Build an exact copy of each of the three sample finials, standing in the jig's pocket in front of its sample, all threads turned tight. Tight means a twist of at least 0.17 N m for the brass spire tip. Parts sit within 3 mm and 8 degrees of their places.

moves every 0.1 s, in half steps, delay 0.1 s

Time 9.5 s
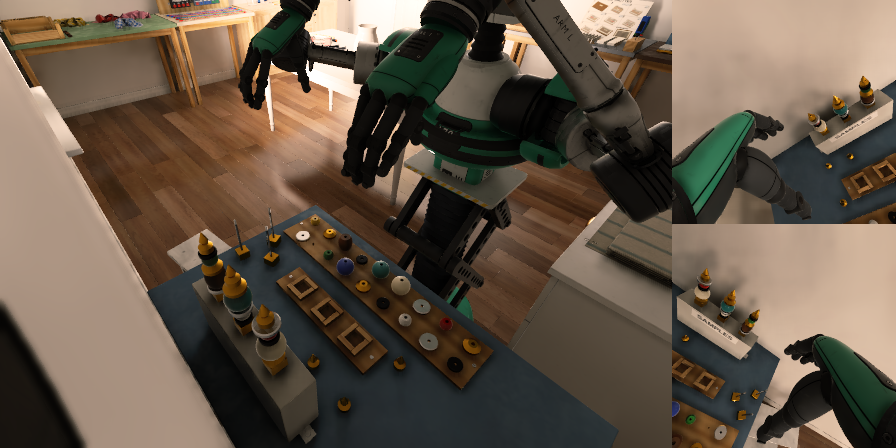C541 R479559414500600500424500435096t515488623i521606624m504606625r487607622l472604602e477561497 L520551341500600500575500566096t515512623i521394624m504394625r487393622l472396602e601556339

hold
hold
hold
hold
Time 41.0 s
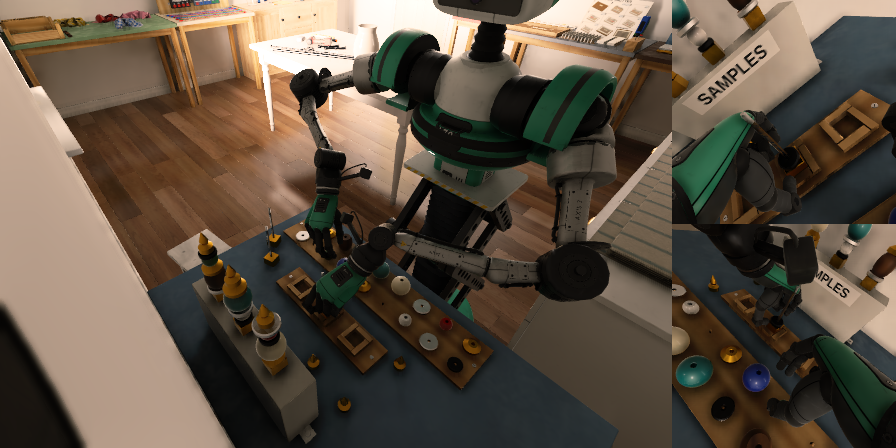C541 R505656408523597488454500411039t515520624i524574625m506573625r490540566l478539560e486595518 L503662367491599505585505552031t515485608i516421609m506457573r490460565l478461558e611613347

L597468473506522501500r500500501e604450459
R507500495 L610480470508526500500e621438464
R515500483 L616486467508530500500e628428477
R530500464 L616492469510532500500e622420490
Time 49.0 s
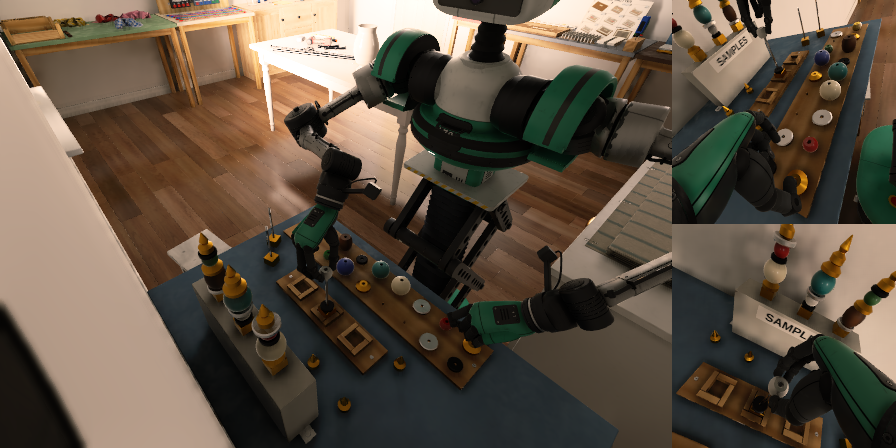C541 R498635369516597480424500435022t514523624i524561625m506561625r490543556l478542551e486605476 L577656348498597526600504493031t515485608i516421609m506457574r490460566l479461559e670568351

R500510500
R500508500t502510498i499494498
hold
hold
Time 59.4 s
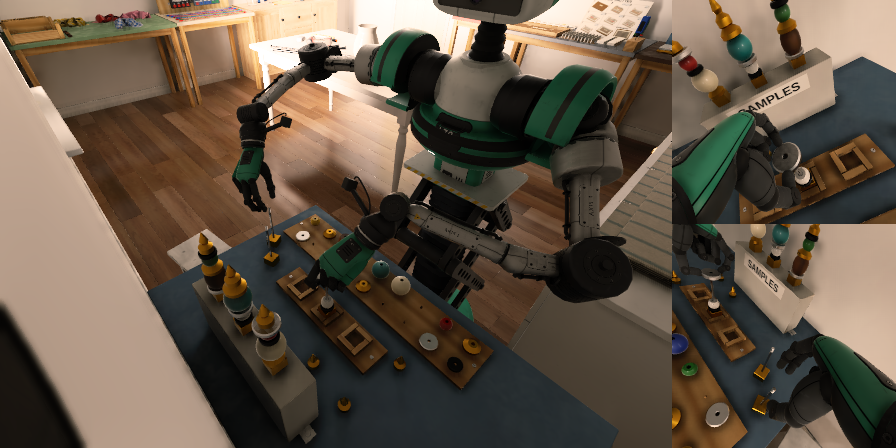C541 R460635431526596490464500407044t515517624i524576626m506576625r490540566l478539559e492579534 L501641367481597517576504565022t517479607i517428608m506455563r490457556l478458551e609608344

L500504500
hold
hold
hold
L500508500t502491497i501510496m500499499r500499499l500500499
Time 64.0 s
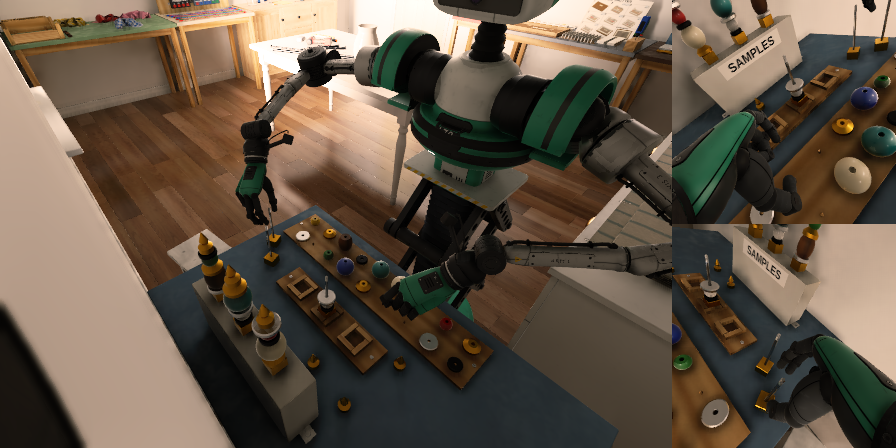C541 R460651431526596489462500407044t515517624i524576626m506576625r490540566l478539559e491584532 L543656364488596524595504532030t516484607i516422607m506456574r490460566l478461559e653590342

R500592500
R500572500t500503500i499497500m500497500
R502552502t500504500m500498500r500500499
R502532502t501512498i499494499m500494499r500501498l501500498
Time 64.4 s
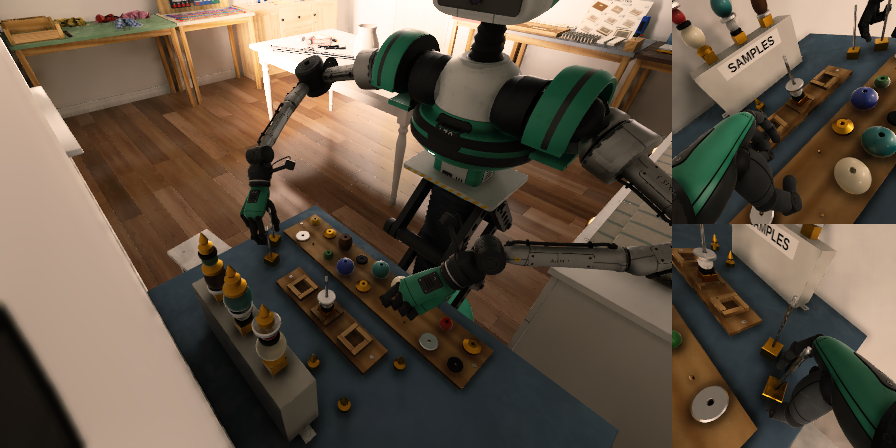C541 R460667431526596489462500407040t515519624i523574626m506574625r490540566l478539559e490590528 L543656364488596524595504532030t516484607i516422607m506456574r490460566l478461559e653590342

R500516500t500502500i500498500m500499500r500501500l501500500
Rt500499500i501500500r500500501
hold
Rt500501500i500498500m500497500
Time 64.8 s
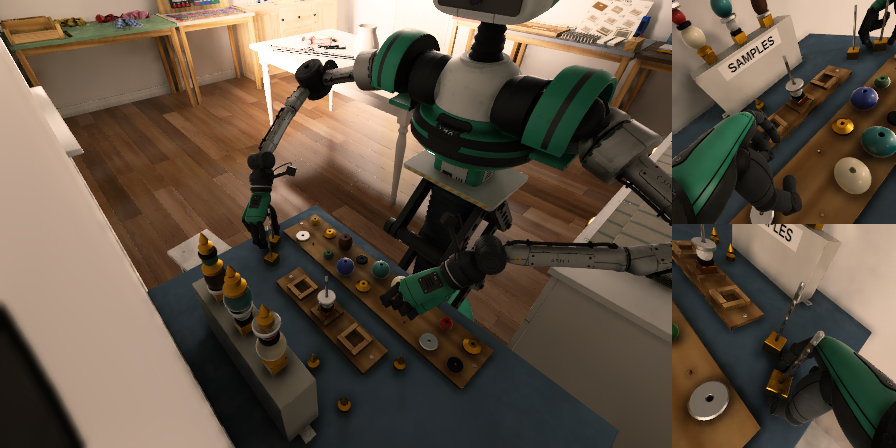C541 R460669431526596489462500407036t515522624i524572625m506573625r490540566l479539559e490591528 L543656364488596524595504532030t516484607i516422607m506456574r490460566l478461559e653590342

Rt500504500i500495500m500495500
Rm500495500
Rt500504500i500495500m500495500
Rt500503500i500497500m500495500
Rt500505499i499497499m500497499r500500499
Rt501518495i499492498m499493497r500500497l500500498
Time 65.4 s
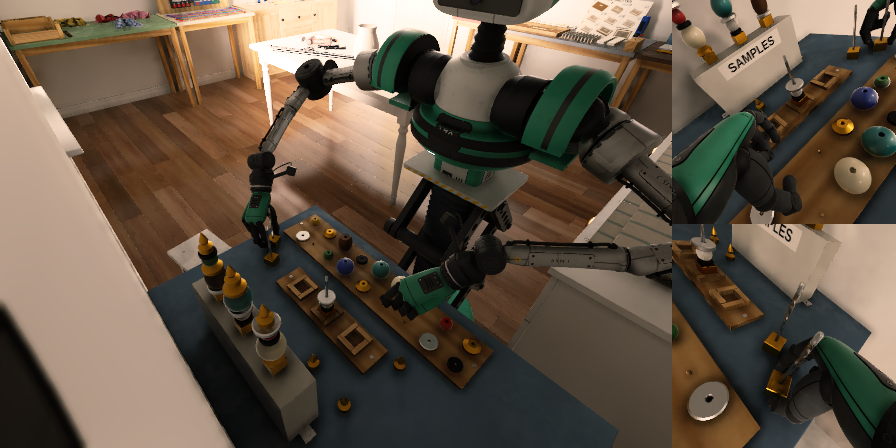C541 R460669431526596489462500407027t515525624i524567626m507567626r490540566l479539559e490591528 L543656364488596524595504532030t516484607i516422607m506456574r490460566l478461559e653590342

R500500502t503530489i498486495m499487494
Rt503532488i498484495m499485494r500500497l500500497
Rt503532487i498483494m499484493r500500497
Rt503532488r500500497l501501498
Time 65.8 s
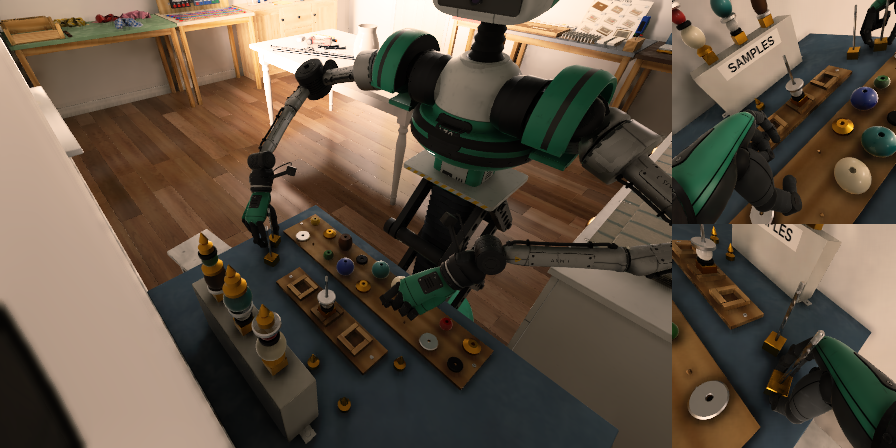C541 R460669431526596489462500407024t515527624i524566625m506566625r490540563l479540557e490591528 L543656364488596524595504532030t516484607i516422607m506456574r490460566l478461559e653590342

Rr500500497l501501498
Rr500500497l500501498
hold
R500490500r500501497l500500498
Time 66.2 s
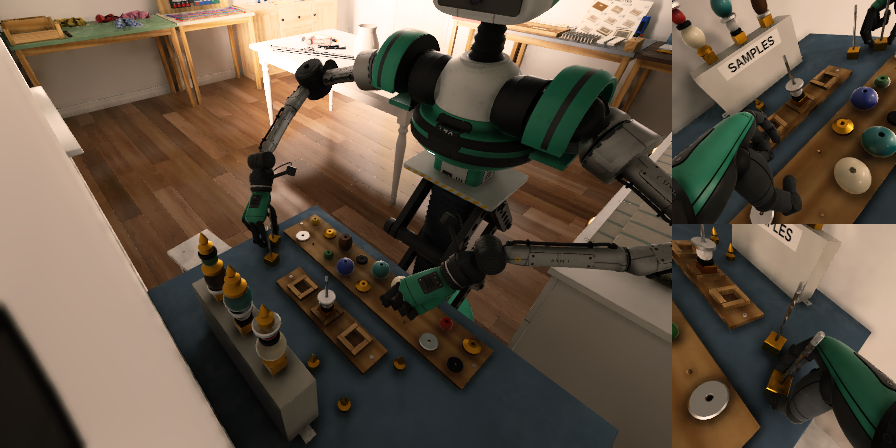C541 R460669431526596489462500407024t515527624i524566625m505566625r490540560l479541554e490591528 L543656364488596524595504532030t516484607i516422607m506456574r490460566l478461559e653590342

R500474500
R500448498500502500500l500501498
R502418498500506500500
R505394493500512500500r500501499l500501498
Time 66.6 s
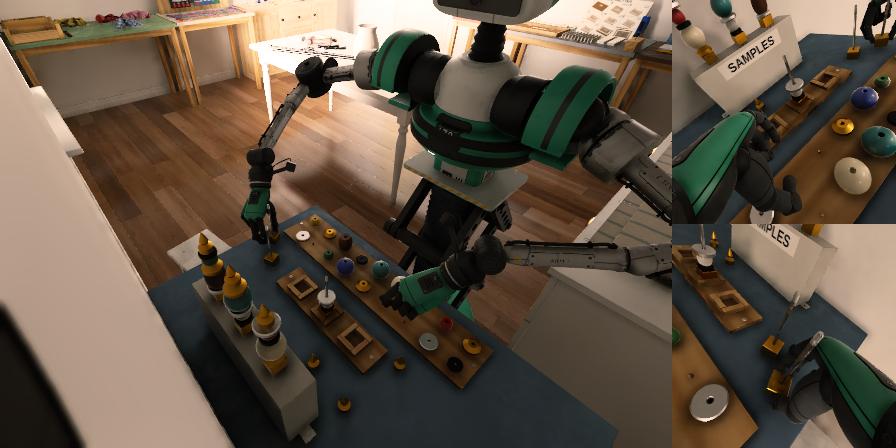C541 R460663431526596489461500408024t515527624i524566625m505566625r490541557l478541552e490587530 L543656364488596524595504532030t516484607i516422607m506456574r490460566l478461559e653590342

R509382484500516500500
R518390468500518500500
R529402450500518500500r499502499
R539434429500520500500
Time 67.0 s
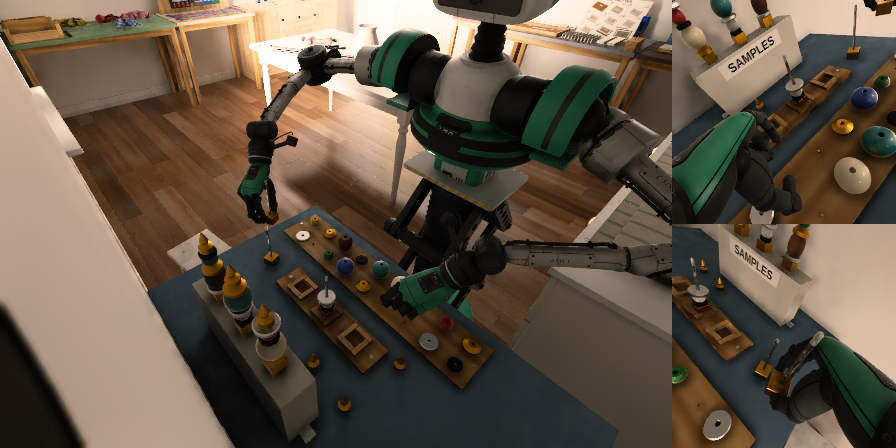C541 R462640426524596486451499413024t515527624i524566625m505566625r490542556l478542551e491581532 L543656364488596524595504532030t516484607i516422607m506456574r490460566l478461559e653590342

R550472411502522500500
R554512402502522498500
R554540402500524498500e472556418
R552564410500524500500
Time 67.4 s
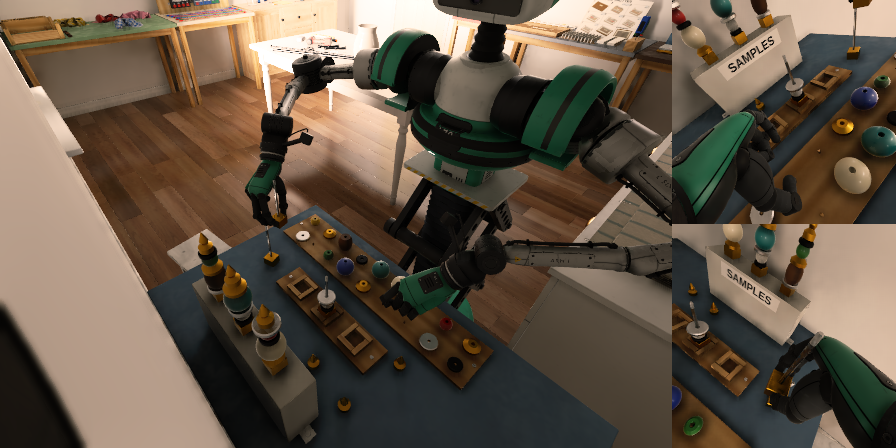C541 R472637409522596483439500421024t515527624i524566625m505566625r490543556l478542550e485590519 L543656364488596524595504532030t516484607i516422607m506456574r490460566l478461559e653590342

R549578417500522500500
R543582428500520500500
R536582442500516500500
R525570461500512502500
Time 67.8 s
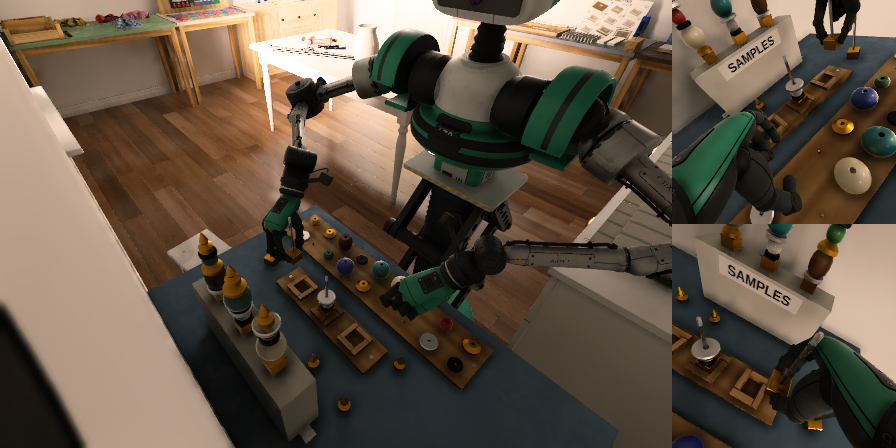C541 R480651392519596480427500431024t515527624i524566625m505566625r490543556l478542550e485603503 L543656364488596524595504532030t516484607i516422607m506456574r490460566l478461559e653590342

R516554477500508502500
R508536490
R504522497498502500500
hold
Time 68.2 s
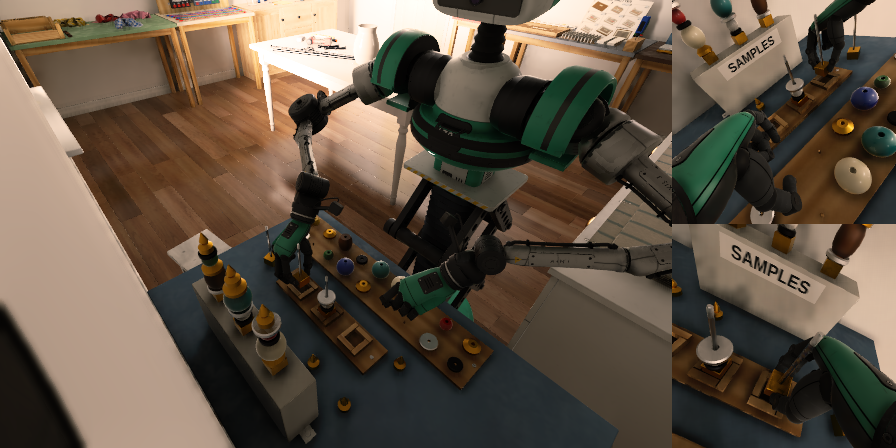C541 R483661388518596480424500435024t515527624i524566625m505566625r490543556l478542550e487608499 L543656364488596524595504532030t516484607i516422607m506456574r490460566l478461559e653590342

R500504500
hold
hold
hold
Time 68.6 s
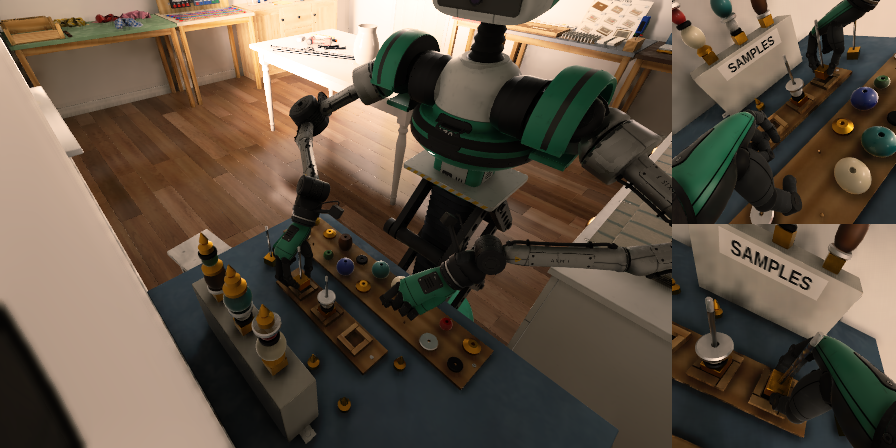C541 R483662388518596479424500435024t515527624i524566625m505566625r490543556l478542550e487608499 L543656364488596524595504532030t516484607i516422607m506456574r490460566l478461559e653590342

R500502502
R500504502498502498500
R498506502
R498506500
R500508500
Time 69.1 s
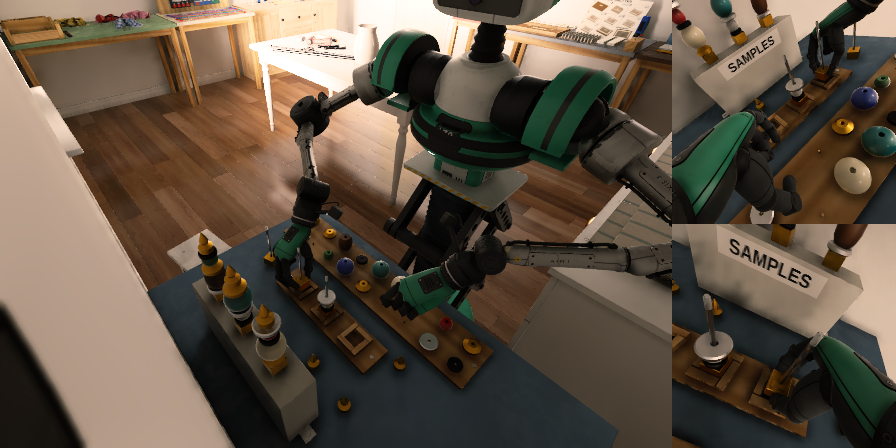C541 R483664388518596478423499436024t515527624i524566625m505566625r490543556l478542550e487609500 L543656364488596524595504532030t516484607i516422607m506456574r490460566l478461559e653590342

R502510500
R500510502
R500508502
R498508500
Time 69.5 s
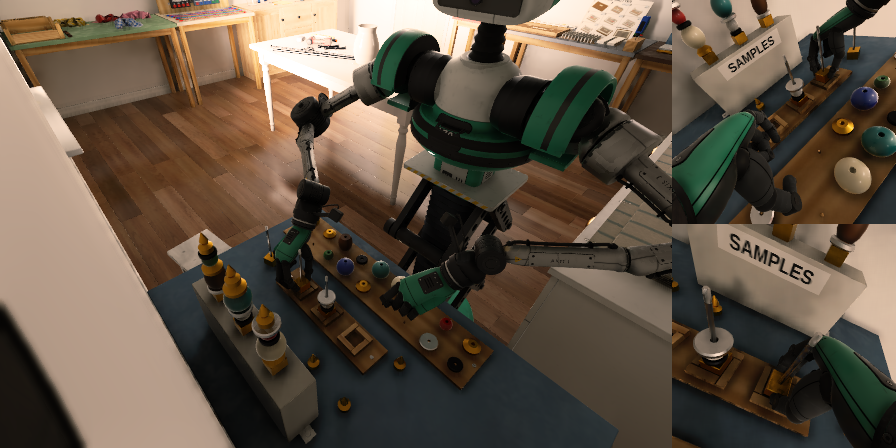C541 R483665388518596478424499436024t515527624i524566625m505566625r490543556l478542550e488609500 L543656364488596524595504532030t516484607i516422607m506456574r490460566l478461559e653590342

R498508498
hold
Rt504533487i497484495m500486495
R498506500
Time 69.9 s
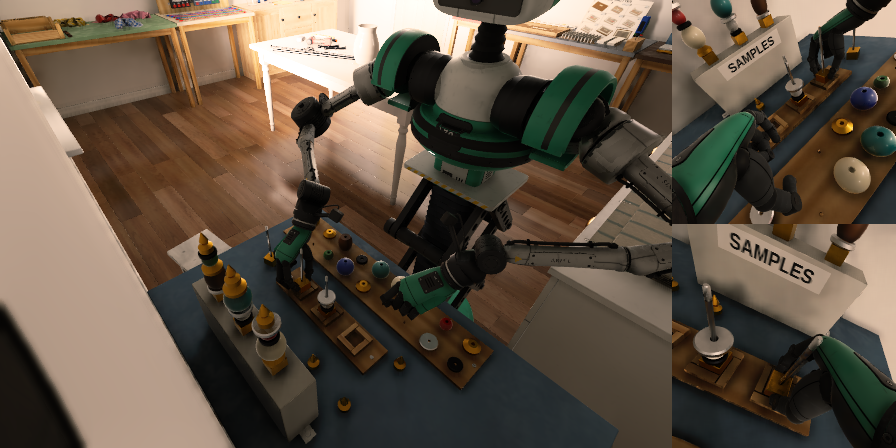C541 R483666388518596477424499436024t515526624i524565625m505565624r490543556l478542550e488610500 L544656364488596524595504532030t516484607i516422607m506456574r490460566l478461559e653590342

hold
hold
R500500498500500500500
hold
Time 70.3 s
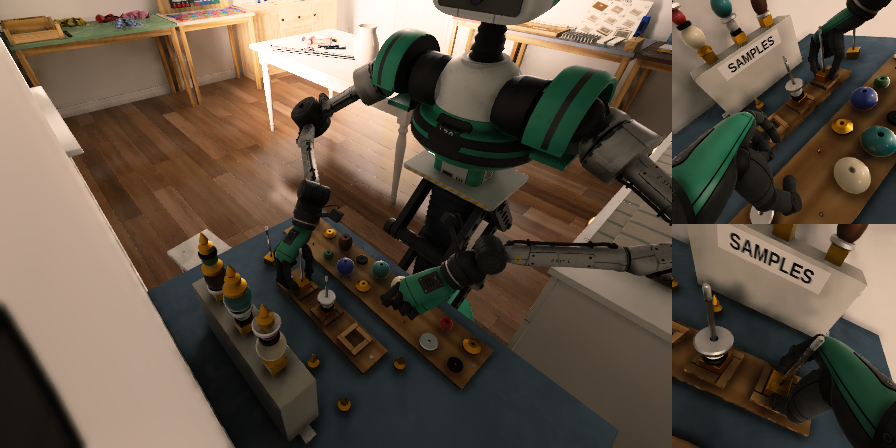C541 R483665388518596477424499436024t515526624i523565625m506565624r490543556l478542550e488610500 L543656364488596524595504532030t516484607i516422607m506456574r490460566l478461559e653590342

hold
hold
R500500500
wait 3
R500498500
hold
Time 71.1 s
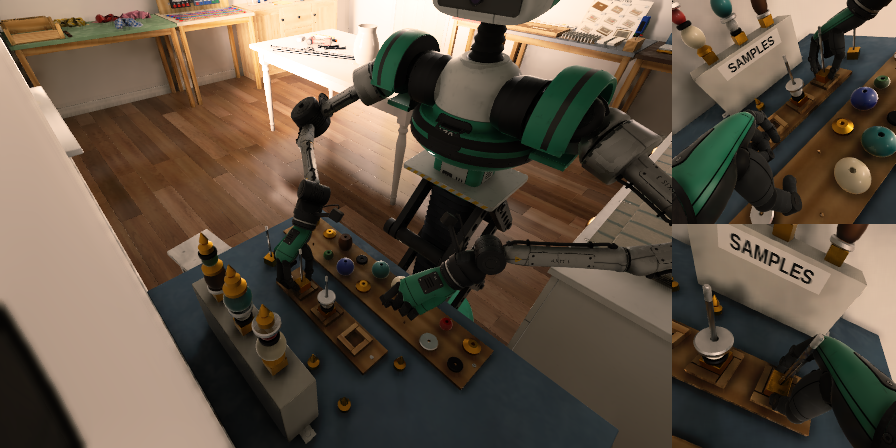C541 R483665388518596477424499436024t515526624i523565625m506565625r490543556l478542550e488610500 L543656364488596524595504532030t516484607i516422607m506456574r490460566l478461559e653590342

hold
hold
R500500500t502527490i499487496m500489496
R500504500t501511498i500495499m500496499
R498506500t500499500i500501500m500501500
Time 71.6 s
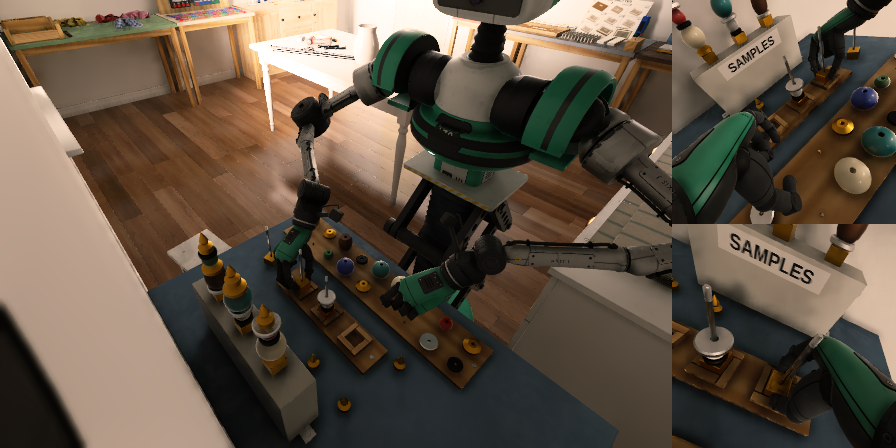C541 R483665388518596477424499436024t515526624i523565625m506566625r490543556l478542550e488610500 L543656364488596524595504532030t516484607i516422607m506456574r490460566l478461559e653590342

R498508500502500500500t500499500
Rt500499499i499502500m500503500
R498506500t500500499i500503500m500504501
Rt500496499i500506500m500508501r500499501l500500501
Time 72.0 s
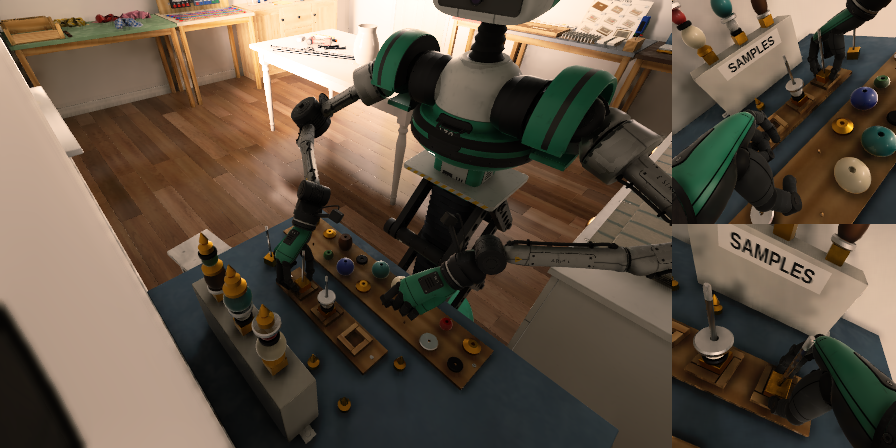C541 R483666388518596478424499435029t515522624i523567625m506565623r490543556l478542550e488610500 L543656364488596524595504532030t516484607i516422607m506456574r490460566l478461559e653590342

Rt500493500i501508500m500513502r500498504l500498504
Rt500494500m500515502l501497504
Rt500498500m500514502r500499506l500499504
Rt500501500m500512502l501500502
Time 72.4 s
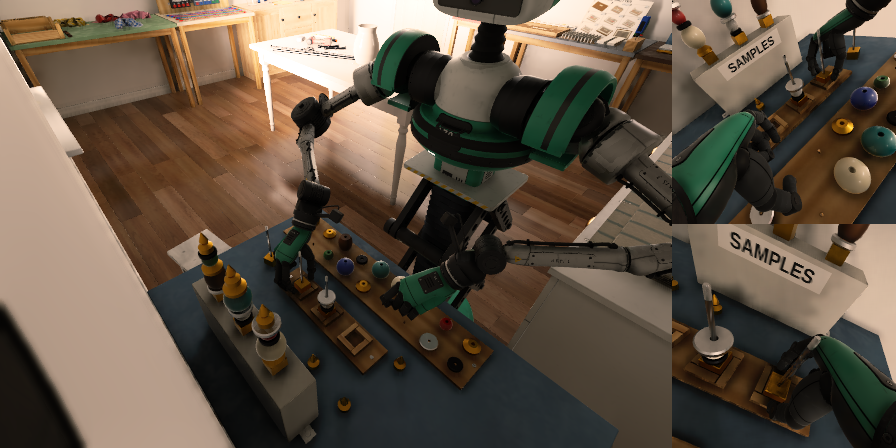C541 R483666388518596478424499435044t515517624i524575625m506576624r490541560l478539555e488610500 L543656364488596524595504532030t516484607i516422607m506456574r490460566l478461559e653590342

Rm500506502r500500502l500500502
Rm500496500r500500502
Rm500493500r500500502l500500502
hold
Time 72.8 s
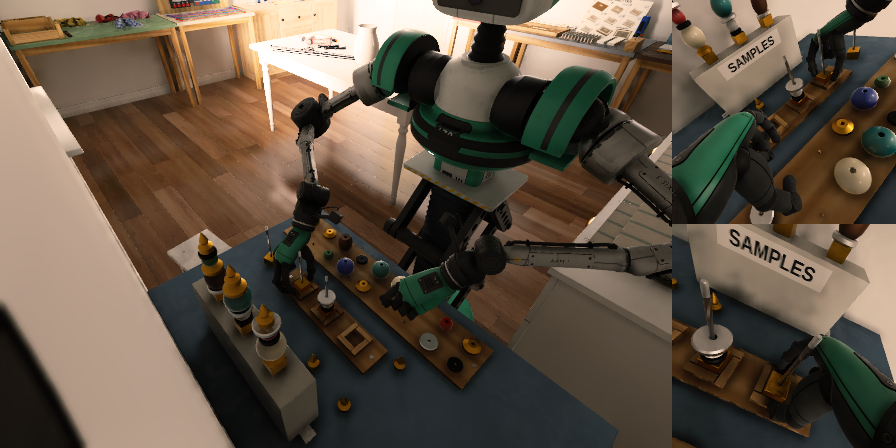C541 R483666388518596478424499435044t515518624i524575625m506579625r490541564l478539557e488610500 L543656364488596524595504532030t516484607i516422607m506456574r490460566l478461559e653590342

Rm500497500r500500502l501500502
R500494500t500494500i500506500m500505499
R500480500t500493500i500507500m500507499
R500458500r500499501l500500501
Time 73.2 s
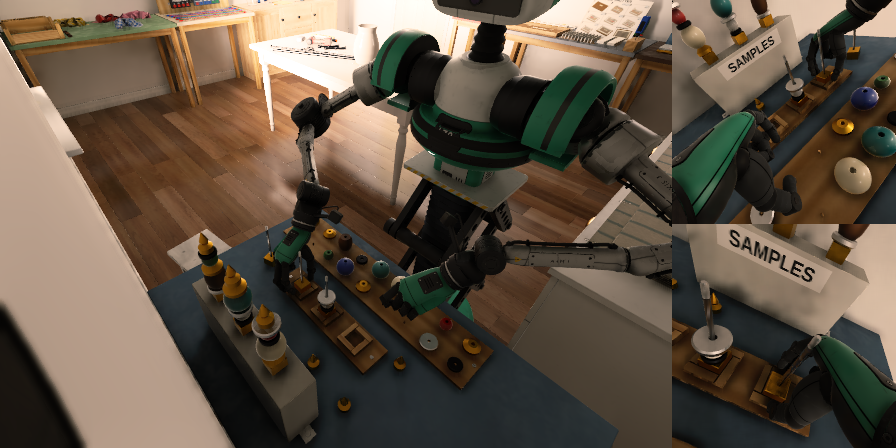C541 R483665388518596478424499436052t515514624i524580625m506581625r490541565l479539559e488609500 L543656364488596524595504532030t516484607i516422607m506456574r490460566l478461559e653590342

R500434500i500503500m500502500
R502412500
R504396501502498502500
R513394502505494505500e478460492
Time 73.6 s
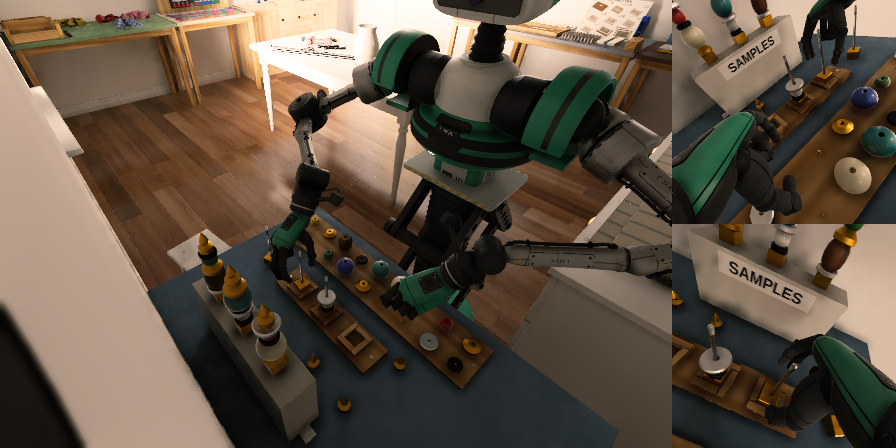C541 R483649388517596478424499435057t515511624i524583625m506583625r490540566l478539559e485605500 L543656364488596524595504532030t516484607i516422607m506456574r490460566l478461559e653590342

R527400503507492507500
R549420509507490507500
R574450514508488509500
R591484517510486510500
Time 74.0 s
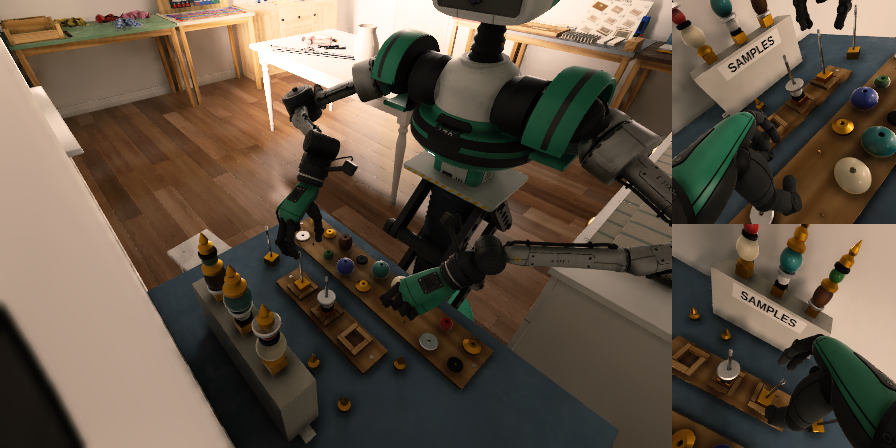C541 R492633390513598483428498431057t515511624i524583625m506583625r490540566l478539559e482599498 L543656364488596524595504532030t516484607i516422607m506456574r490460566l478461559e653590342

R601514519510486510500
R601536519512486510500
R600550519510486510500e512528467
R595558518510486510500e515530464
